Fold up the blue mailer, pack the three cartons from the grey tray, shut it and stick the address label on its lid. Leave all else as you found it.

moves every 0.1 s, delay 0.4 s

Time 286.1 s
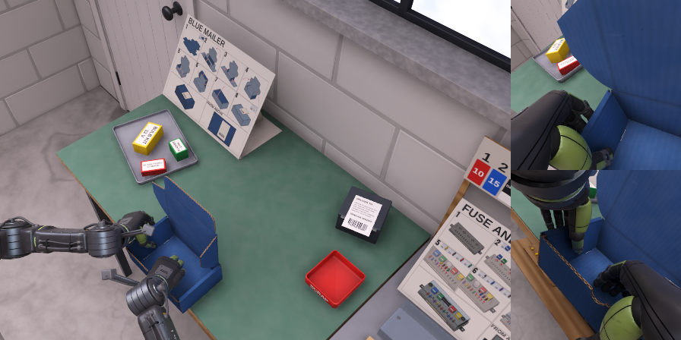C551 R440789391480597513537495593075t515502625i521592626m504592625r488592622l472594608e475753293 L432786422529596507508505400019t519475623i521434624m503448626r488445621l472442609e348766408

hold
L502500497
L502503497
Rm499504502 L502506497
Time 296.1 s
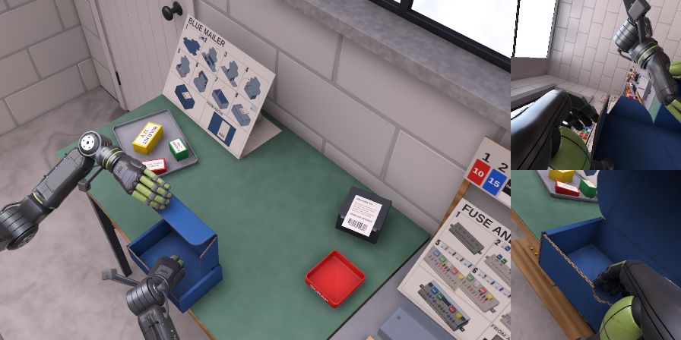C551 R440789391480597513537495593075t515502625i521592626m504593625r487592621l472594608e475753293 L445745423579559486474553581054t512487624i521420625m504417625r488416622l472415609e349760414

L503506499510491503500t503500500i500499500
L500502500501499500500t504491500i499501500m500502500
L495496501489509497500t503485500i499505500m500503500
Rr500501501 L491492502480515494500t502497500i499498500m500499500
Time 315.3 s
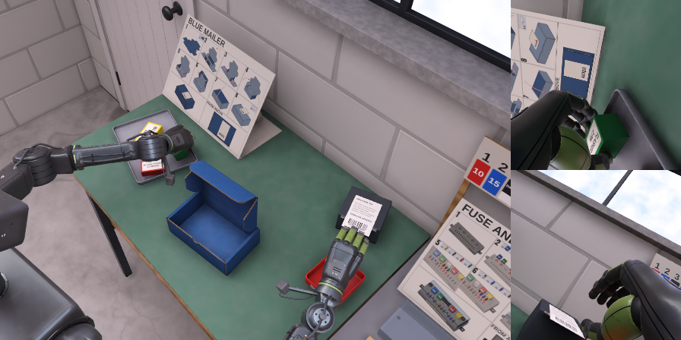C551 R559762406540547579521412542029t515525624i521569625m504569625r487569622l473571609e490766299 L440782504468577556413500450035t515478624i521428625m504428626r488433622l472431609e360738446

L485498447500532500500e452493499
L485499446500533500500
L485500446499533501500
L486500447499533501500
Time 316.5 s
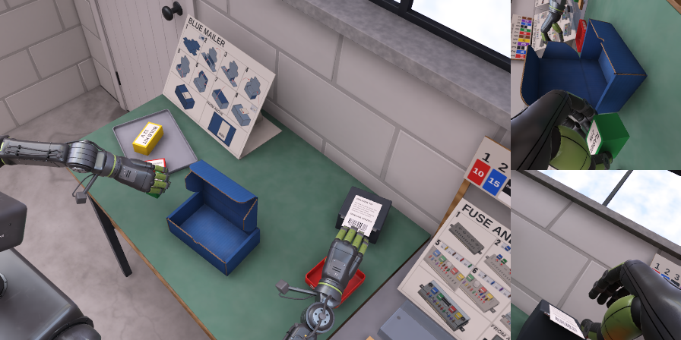C551 R558762406540547579521412542029t515525624i521569625m504569625r487569622l473571609e490766299 L434766453534576555415500552035t516478624i521428625m504428626r488433622l472431609e323726446

L542499476
L540499487
L537498508r500502499
L533498524
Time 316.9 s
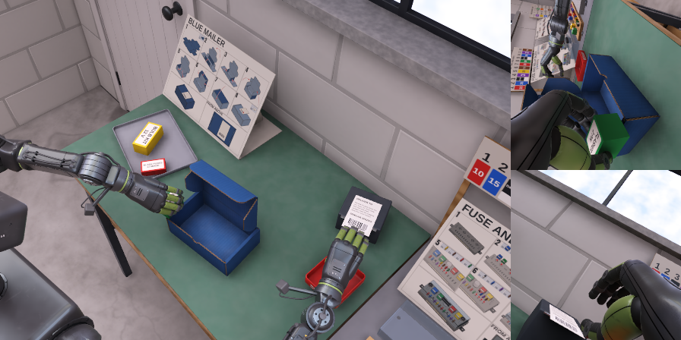C551 R559762406540547579521412542029t515525624i521569625m504569625r487569622l473571609e490766299 L447766437541577550423499564035t516478624i521428625m504428626r488433622l472431609e337730449

L519498521
hold
hold
L498498499500500499500
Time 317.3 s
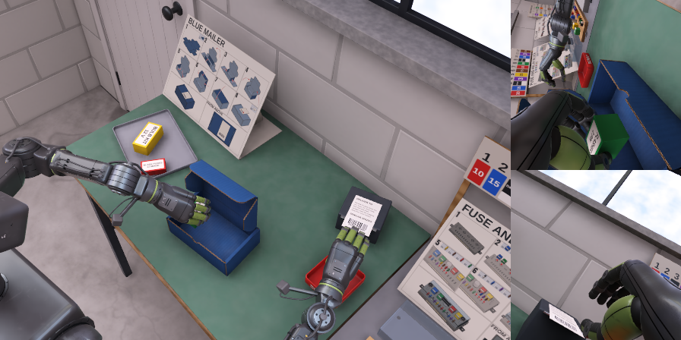C551 R559762406540547579521412542029t515525624i521569625m504569625r487569622l473571609e490766299 L465766432540577550423499564035t515478624i521428625m504428626r487433622l472431609e356733449

hold
hold
L499500500
hold
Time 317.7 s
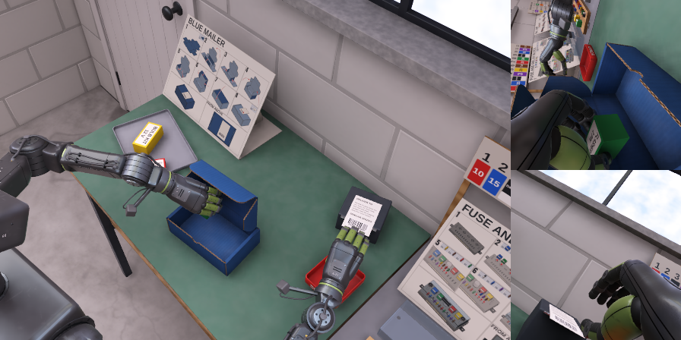C551 R559762406540547579521412542029t515525624i521569625m504569625r487569622l473571609e490766299 L470766438541577550423499564035t514478624i521428625m504428626r487435621l472431609e360731449

hold
hold
L499509503
L501520506
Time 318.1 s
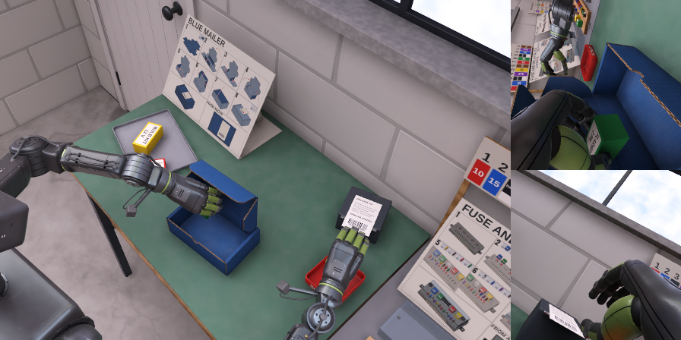C551 R559762406540547579521412542029t515525624i521569625m504569625r487569622l473571609e490766299 L471766438541576550423500564035t514478624i521428625m504428626r487435621l472431609e360732449

L500527505
L499527502
L499526500
L499523499
L499517500
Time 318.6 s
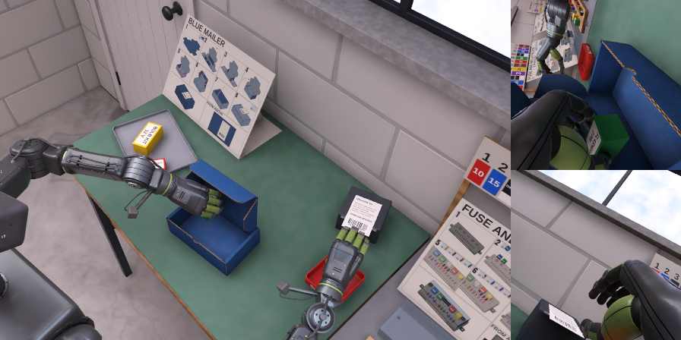C551 R559762406540547579521412542029t515525624i521569625m504569625r487569622l473571609e490766299 L471770439541576550423500564035t514478624i521428625m504428626r487435621l472431609e360734448

L499510500t501491498i500505499m500503499
L499505500t500497500i500502500m500501500
L499501499t500501500i500499500m500499500r500499500l500499500
Lt500503500i500497500m500497500r500496500l500496500
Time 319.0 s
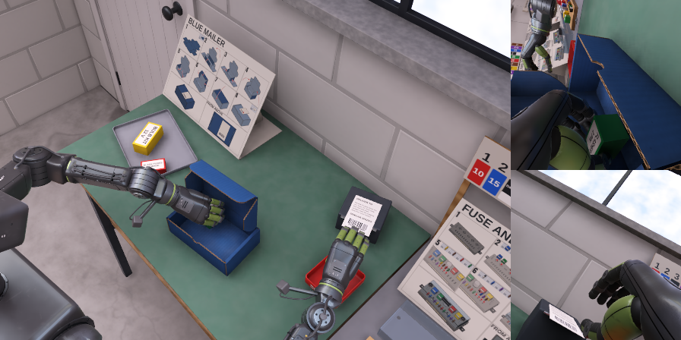C551 R559762406540547579521412542029t515525624i521569625m504569625r487569622l473571609e490766299 L471782440541577550423499564035t514478624i521428625m504428626r487435621l472431609e359739446

Lt500504500i500496500m500496500r500495500l500495500
Lt500503500
Li500499500r500493500l500494500
hold
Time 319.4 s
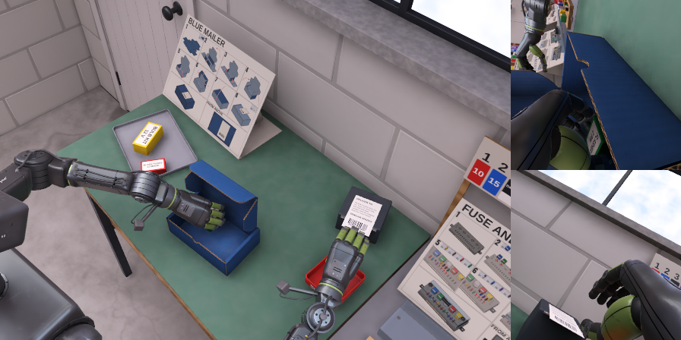C551 R559762406540547579521412542029t515525624i521569625m504569625r487569622l473571609e490766299 L471785440541576550423500564037t514479625i521428626m504427626r487435621l472431609e359741445

Lt501500500r500495501
Lm500501500
hold
hold
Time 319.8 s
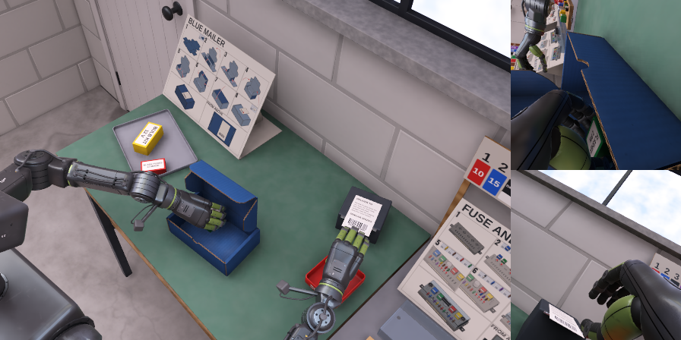C551 R559762406540547579521412542029t515525624i521569625m504569625r487569622l473571609e490766299 L471785439541576550423500564044t514483625i521424626m504423626r487429621l472425609e359741445

L498487500
L498474500t500502500i500498500m500497500r500497500l500497500
L496462499
L491458496i500498500l500498500
L477468492
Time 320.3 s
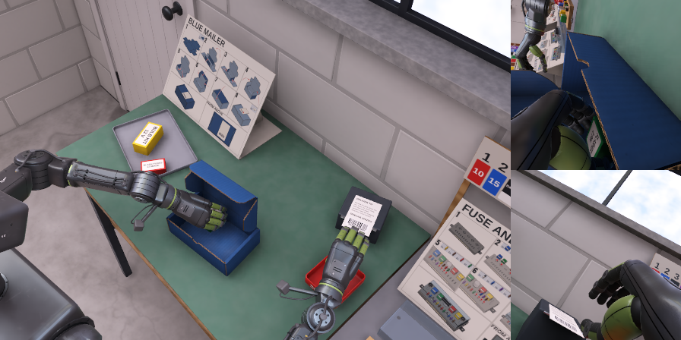C551 R559762406540547579521412542029t515525624i521569625m504569625r487569622l473571609e490766299 L471785439541576550423500564044t515483625i521424625m504424626r487424622l472422609e359741445

L463484489
L455494494e461493503
L453498503t500505500i500495500m500495500r500495500l500495500
L454500515498499501500t500517500i500483500m500483500r500483500l500487498
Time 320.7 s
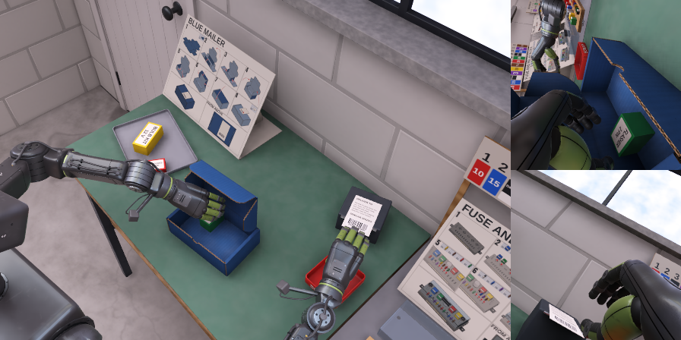C551 R559762406540547579521412542029t515525624i521569625m504569625r487569622l473571609e490766299 L470771439541576550423500564048t515484625i521422625m504421626r487421622l472419609e358735448

L458500525497496501500t500520500i500481500m500480499r500482500l500485497
L466498535493489502500i500485499r500485499
L474497542489482503500l500494498
L480496547486476504500i500497500r500497500l500497498
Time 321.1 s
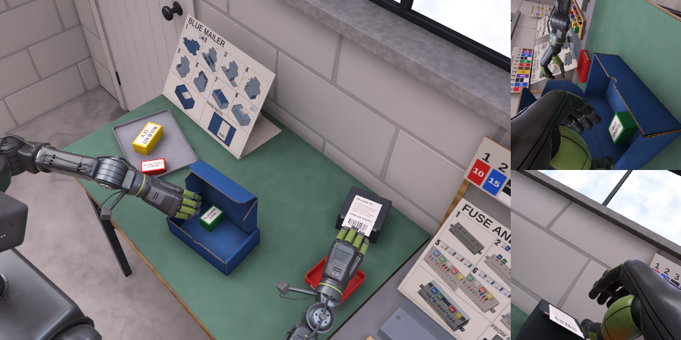C551 R559762406540547579521412542029t515525624i521569625m504569625r487569622l473571609e490766299 L453767437541576550423500564050t515485625i521421626m504420626r487420622l472418609e342731449

L482497549484473505500t500501500
L483496551483473505500
L483496551483473505500
L483497551484473505500
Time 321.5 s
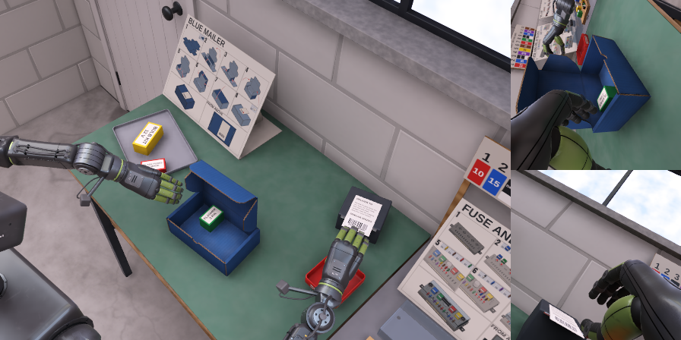C551 R559762406540547579521412542029t515525624i521569625m504569625r487569622l473571609e490766299 L437767451532582547414504551089t515505625i521402625m503401625r487401621l472403606e326726447

L484500548485474504500e512494505
L489514534489481503500e509499503
L493527519494489502500
L497522507
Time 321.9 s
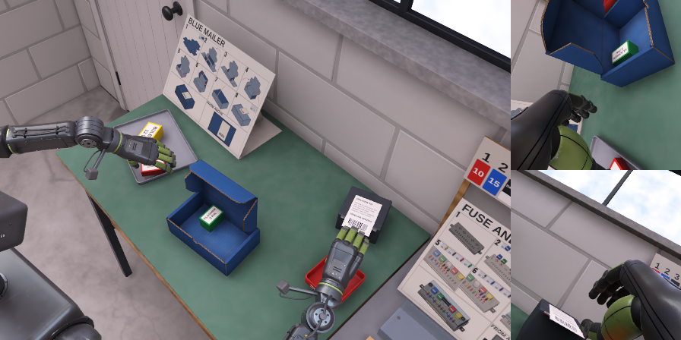C551 R559762406540547579521412542029t515525624i521569625m504569625r487569622l473571609e490766299 L428766472509594533401505512091t515506625i521400626m503401625r487400622l473404606e325724448

hold
hold
hold
hold
